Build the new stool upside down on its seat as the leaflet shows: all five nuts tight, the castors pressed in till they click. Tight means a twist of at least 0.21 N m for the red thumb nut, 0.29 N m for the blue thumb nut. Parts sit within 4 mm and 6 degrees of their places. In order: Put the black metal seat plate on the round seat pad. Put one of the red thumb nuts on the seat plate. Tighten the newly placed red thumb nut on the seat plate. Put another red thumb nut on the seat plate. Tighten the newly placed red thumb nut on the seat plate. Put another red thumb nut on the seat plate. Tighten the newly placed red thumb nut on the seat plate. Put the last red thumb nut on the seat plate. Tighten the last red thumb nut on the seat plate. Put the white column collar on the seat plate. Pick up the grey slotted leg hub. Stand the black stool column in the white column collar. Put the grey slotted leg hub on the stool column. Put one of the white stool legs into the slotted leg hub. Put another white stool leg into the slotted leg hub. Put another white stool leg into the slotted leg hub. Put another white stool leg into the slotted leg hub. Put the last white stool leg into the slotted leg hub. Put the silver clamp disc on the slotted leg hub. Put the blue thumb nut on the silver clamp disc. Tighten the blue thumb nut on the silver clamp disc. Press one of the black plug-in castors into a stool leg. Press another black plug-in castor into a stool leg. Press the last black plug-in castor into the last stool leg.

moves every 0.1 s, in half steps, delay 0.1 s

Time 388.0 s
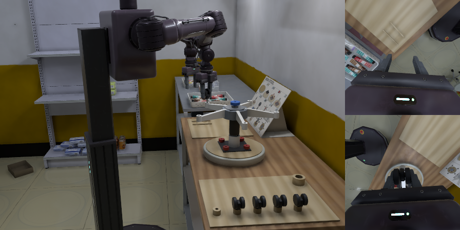C517 R541604670500600500577500564037e541510600 L525609747500600500428500431059e458508732

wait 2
R497500497
R497504497
R497508497
R497508497
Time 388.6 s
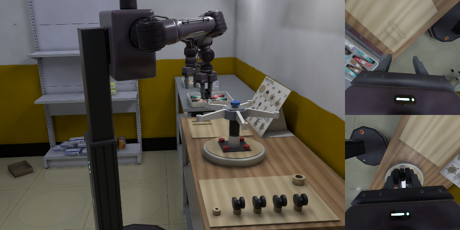C517 R541605670500600500577500564037e541510600 L525609747500600500428500431059e458508732

R497508497
R499510496
R499510496
R500508497
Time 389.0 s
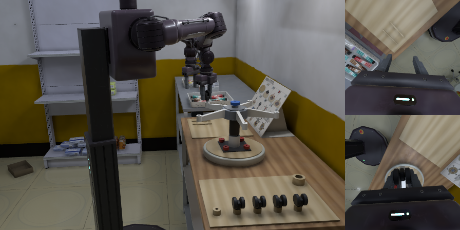C517 R541607670500600500577500564037e541511600 L525609747500600500428500431059e458508732

R499510496
R499510496
R499506496
hold
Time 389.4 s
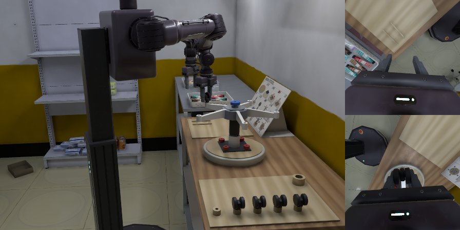C517 R541610671500600500577500564037e541513601 L525609747500600500428500431059e458508732

hold
R499502496
R499504496499500499500
R499508499497500497500
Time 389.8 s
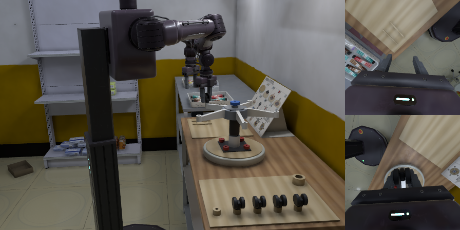C517 R541610671500600500577500564037e541513601 L525609747500600500428500431059e458508732

R499510499496500496500
R499512496
R499514496499500499500
R499516496497500500500
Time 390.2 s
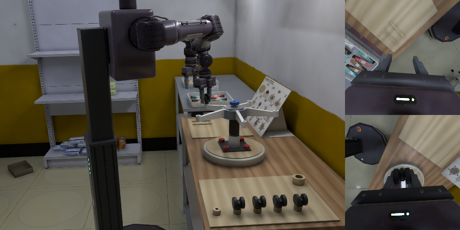C517 R541611671502600498577500564037e538514604 L525609747500600500428500431059e458508732

R500520494
R500522494499500499500
R500526494
R501498496501500501500
